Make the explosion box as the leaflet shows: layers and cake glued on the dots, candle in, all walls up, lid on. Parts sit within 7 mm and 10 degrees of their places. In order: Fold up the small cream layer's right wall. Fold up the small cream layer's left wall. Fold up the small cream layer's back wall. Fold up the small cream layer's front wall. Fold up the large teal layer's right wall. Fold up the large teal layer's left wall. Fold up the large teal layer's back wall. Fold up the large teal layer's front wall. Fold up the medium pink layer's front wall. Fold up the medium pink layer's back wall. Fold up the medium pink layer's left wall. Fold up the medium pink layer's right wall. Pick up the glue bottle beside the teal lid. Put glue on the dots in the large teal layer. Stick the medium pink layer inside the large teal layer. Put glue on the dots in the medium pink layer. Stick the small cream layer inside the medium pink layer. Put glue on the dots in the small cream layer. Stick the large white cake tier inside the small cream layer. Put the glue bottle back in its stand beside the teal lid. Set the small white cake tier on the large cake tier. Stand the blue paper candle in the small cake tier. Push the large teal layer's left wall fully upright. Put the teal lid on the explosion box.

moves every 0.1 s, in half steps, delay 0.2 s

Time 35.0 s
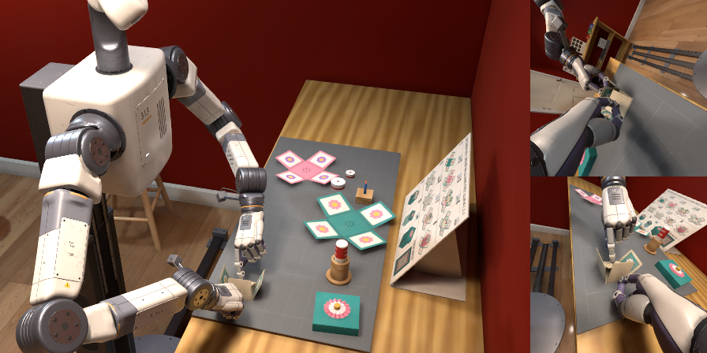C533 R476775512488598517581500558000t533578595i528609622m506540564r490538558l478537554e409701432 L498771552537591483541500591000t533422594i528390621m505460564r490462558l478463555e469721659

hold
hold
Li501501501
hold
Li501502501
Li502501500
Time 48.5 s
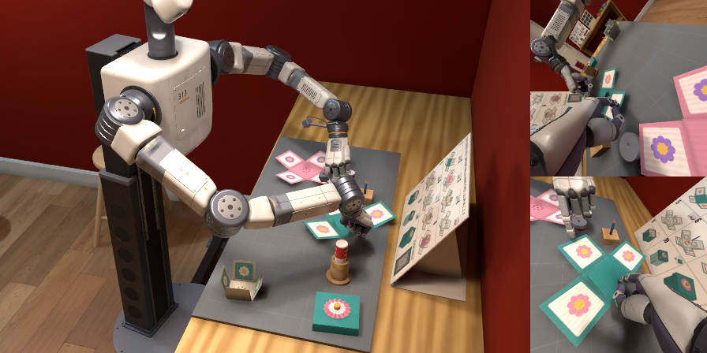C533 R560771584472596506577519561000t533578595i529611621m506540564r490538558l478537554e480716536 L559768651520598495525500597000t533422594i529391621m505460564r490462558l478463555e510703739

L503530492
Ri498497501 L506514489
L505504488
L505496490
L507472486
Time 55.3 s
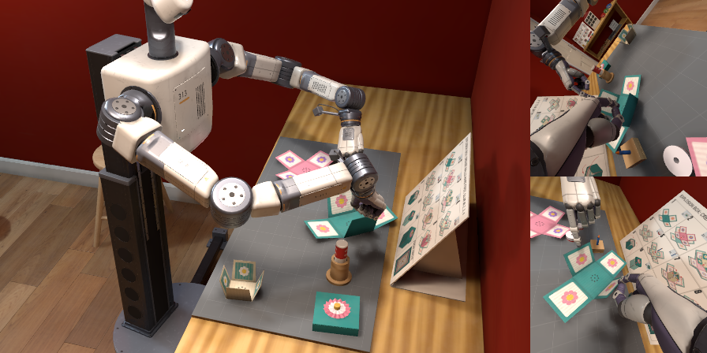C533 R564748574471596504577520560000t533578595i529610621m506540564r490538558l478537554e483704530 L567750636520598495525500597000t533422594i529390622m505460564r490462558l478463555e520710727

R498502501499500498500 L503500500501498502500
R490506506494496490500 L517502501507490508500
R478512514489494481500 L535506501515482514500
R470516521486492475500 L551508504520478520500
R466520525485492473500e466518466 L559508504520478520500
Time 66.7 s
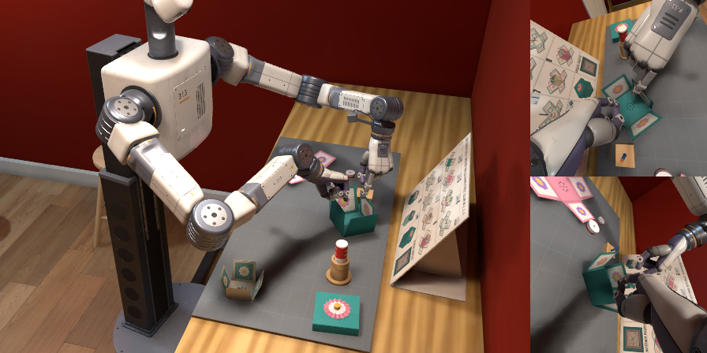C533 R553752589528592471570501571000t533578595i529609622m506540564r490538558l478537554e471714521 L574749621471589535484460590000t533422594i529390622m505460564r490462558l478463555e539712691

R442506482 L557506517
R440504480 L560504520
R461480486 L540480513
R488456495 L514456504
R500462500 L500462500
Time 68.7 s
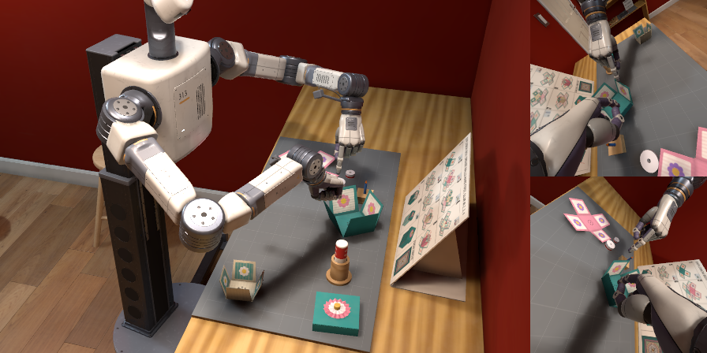C533 R543748584506599491551504586000t533578595i529609622m506540564r490538558l478537554e469706514 L556742642498599511505489599000t533422594i529390622m505460564r490462558l478463555e518702733

R507508499513482524500 L431574539477522486500
R507510496511482522500 L451588529476522484500
R506510498511480522500 L473588521476520484500
R504508499513482521500 L489574515478518484500
R503502500509488513500 L495544507488512489500
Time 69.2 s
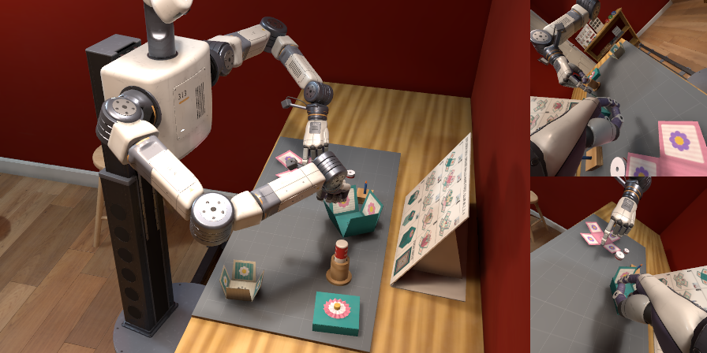C533 R544749584488599502535502594000t533578595i529609622m506540564r490538558l478537554e475707520 L539759652511599490524507597000t533422594i529390622m505460564r490462558l478463555e507682746

L497516503
R499500498 L497500500499502498500
hold
hold
hold
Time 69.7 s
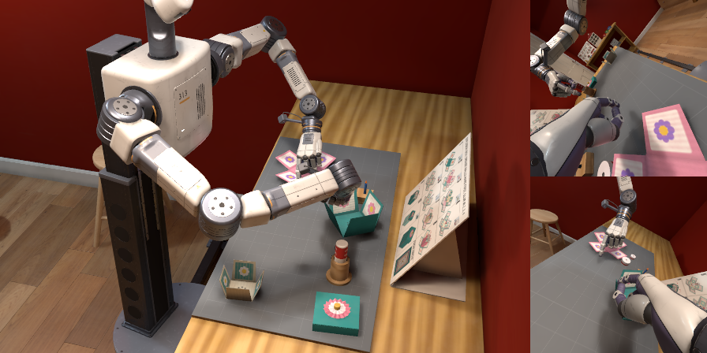C533 R544750584480598506528500596000t533578595i529609622m506540564r490538558l478537554e477707523 L538766653516597481531514594000t533422594i529390622m505460564r490462558l478463555e506683746

B499504505
L500500500 B497515519
B494530537
B492541550
B493545555
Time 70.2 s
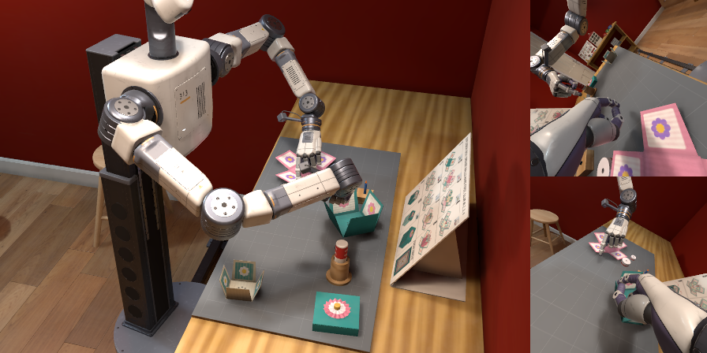C533 R546750591480598506525499597000t533578595i529609622m506540564r490538558l478537554e484707532 L538766660517597482528513595000t533422594i529390622m505460564r490462558l478463555e501683757

B496541550
B498530537
B499514518
hold
hold
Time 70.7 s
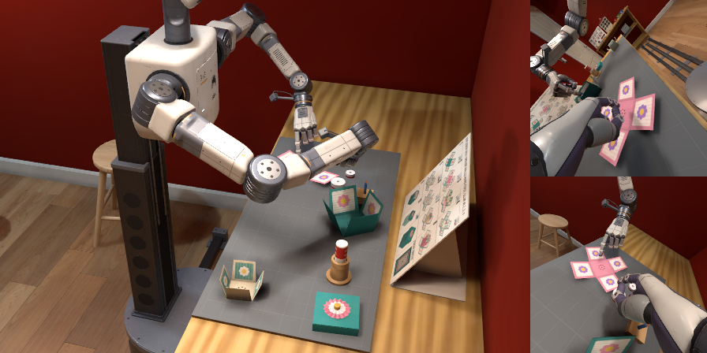C533 R557750636479598501507501600000t533578595i529609622m506540564r490538558l478537554e505707561 L537766701520597484511514598000t533422594i529390622m505460564r490462558l478463555e486683785

hold
hold
hold
hold
hold
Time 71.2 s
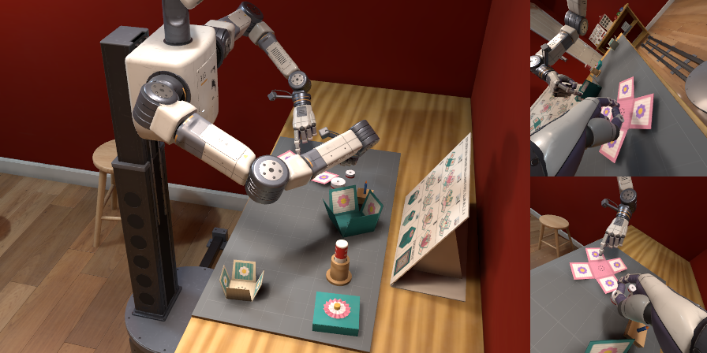C533 R557750634479598502508500600000t533578595i529609622m506540564r490538558l478537554e504707560 L537766699520597484511514598000t533422594i529390622m505460564r490462558l478463555e486683784

hold
hold
hold
R498542501 L502530499
R500586500 L503554495
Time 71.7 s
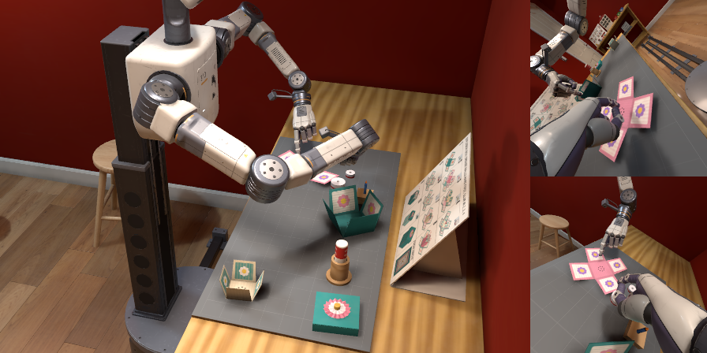C533 R557750634479598502508500600000t533578595i529609622m506540564r490538558l478537554e504707560 L537766700520597484511514598000t533422594i529390622m505460564r490462558l478463555e486683785

R500610500 L502546496500500503500
R501602502 L502520499
R498576501 L500514500
R498546501500502497500 L498518501
R497522503 L500516500
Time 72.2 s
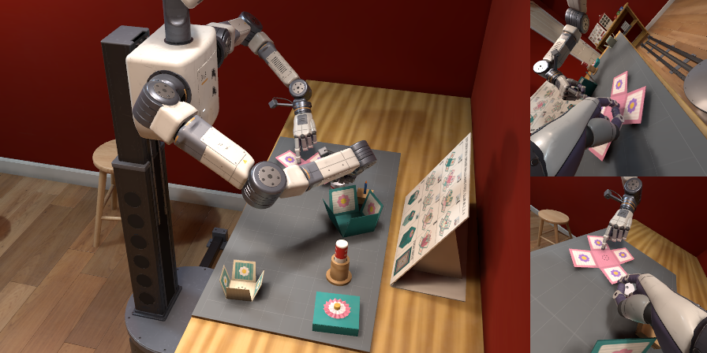C533 R557771634478598502508500600000t533578595i529609622m506540564r490538558l478537554e501717565 L537774699519597484511514598000t533422594i529390622m505460564r490462558l478463555e485693783

R494508505 L500510500
R492502507
R494496508 L500506500502500499500
R492480509e502490490
R489462515i500501499e507482486
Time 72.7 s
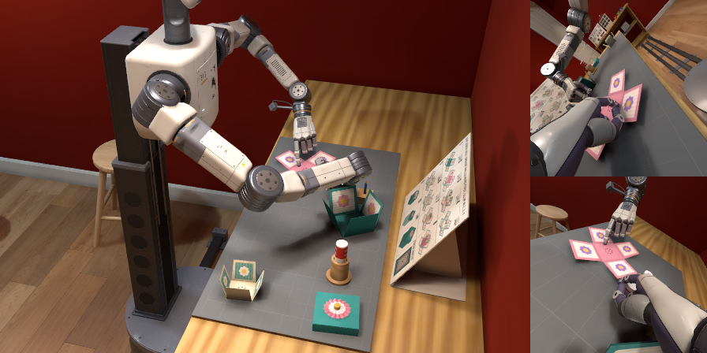C533 R556775635480598502508500600000t533578595i529609622m506540564r490538558l478537554e500719565 L537776699519597484511515598000t533422594i529389621m505460564r490462558l478463555e485695783

R484454527
R481452543 Li500502500
R478460557i501502499
R474472562
R474490562 Li500503501
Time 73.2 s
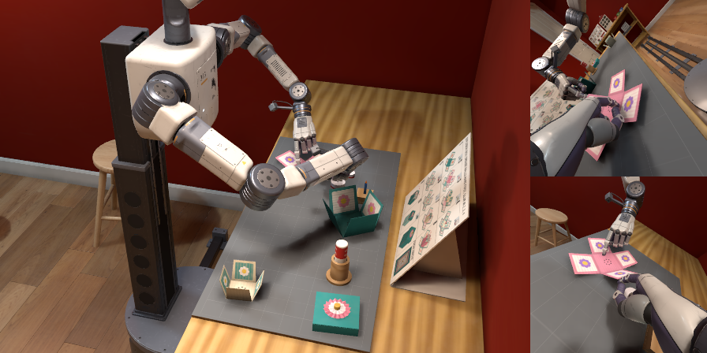C533 R552765642480598502508500600000t533578595i528609621m506540564r490538558l478537554e502715565 L537776699519597483511515598000t533422594i529390621m505460564r490462558l478463555e485695783

R476508558
R477526547i500501500
R479536531
R483540517 Li501504502
R491536508
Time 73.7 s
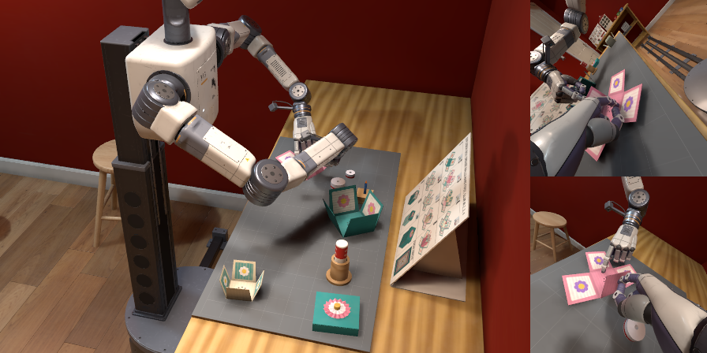C533 R546766656479598502508500600000t533578595i529610621m506540564r490538558l478537554e502718571 L537777699519597483511515598000t533422594i528389620m505460564r490462558l478463555e485695783

R502534499
R509530492 L498502504
R508520493i500499500 L492488512
L481472521
Ri499498501 L464466534i500501501
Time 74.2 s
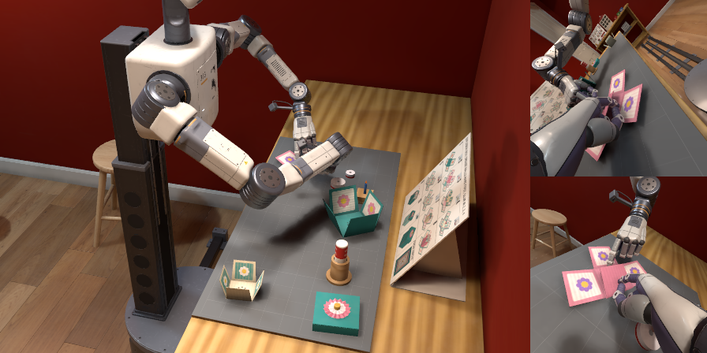C533 R545775657479598502508500600000t533578595i529612621m506540564r490538558l478537554e501722572 L537776699519597483511515598000t533422594i529390621m505460564r490462558l478463555e485693783

L451470548i500498499
Ri499497502e500498500 L442486558e511378498
Ri499497501 L437500568i500498499
L451516553
Ri498497501 L477536525
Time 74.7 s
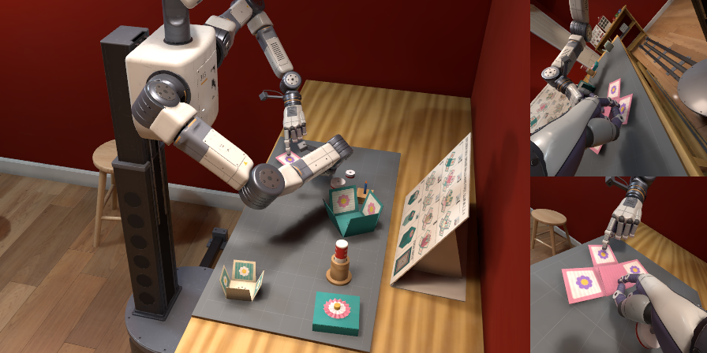C533 R545775657479598503508499600000t533578595i530612621m506540564r490538558l478537554e501722572 L526770710519597484511514598000t533422594i529391622m505460564r490462558l478463555e486665784

R502504499i498497501 L498536501
Ri499497501 L508522491
Ri499496501 L512506490
L508500491
L508486491
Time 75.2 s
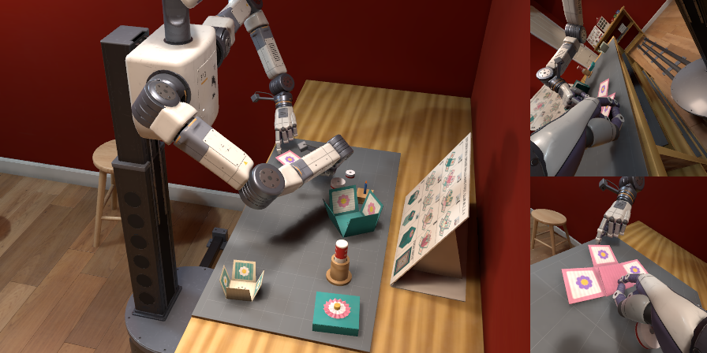C533 R545775657480598503508499600000t533578595i529611621m506540564r490538558l478537554e501722572 L522776714520597484511514598000t533422594i529390621m505460564r490462558l478463555e486670785

Ri498495502 L511470488
L521456482i499500500
L529452472
R500504497i499496502 L538456462e503506500
L543466458i499499500
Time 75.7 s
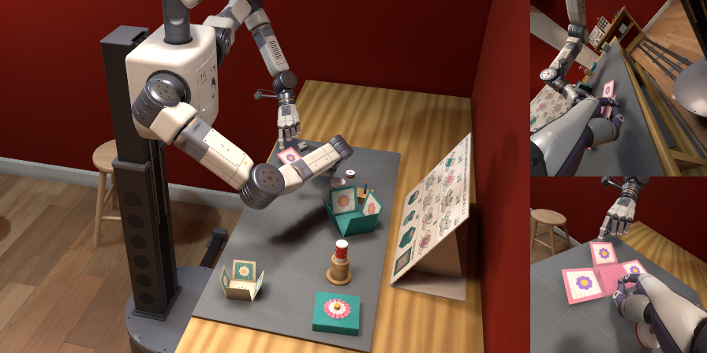C533 R545775657480598503508499600000t533578595i528610621m506540564r490538558l478537554e501722572 L525769711520597484511514598000t533422594i529391622m505460564r490462558l478463555e487666785

L547482454
L544500454
L542518460
L533532471i500499499
Ri500496501 L514518488
